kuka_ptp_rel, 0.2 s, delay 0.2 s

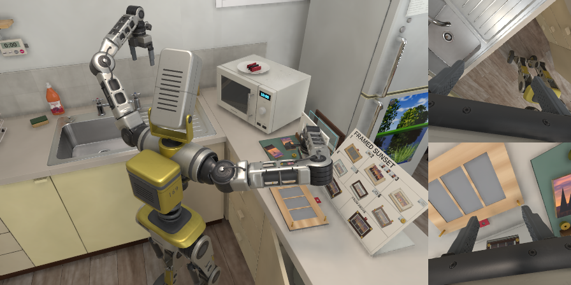R joints 115 62 -123 93 -79 79 -100, 457 -371 122, 0 0 -100, 81 58 0, 70. L joints -5 144 13 61 139 -115 -8, 340 443 500, 0 0 -100, 0 -100 0, 110. Torso joints 478. Base. Camera -539 -604 1007, 65 47 -60, 58 -81 -1

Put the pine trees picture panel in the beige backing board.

R: PTP_REL {A1 0.02, A2 0.18, A3 -0.01, A4 -0.01, A5 -0.01, A6 -0.01, A7 -0.17}
L: PTP_REL {A1 0.16, A2 0.10, A3 0.04, A4 0.20, A5 0.08, A6 -0.01, A7 0.19}
SET_base({forward 34.1, left 0.5, turn_left 2.32})
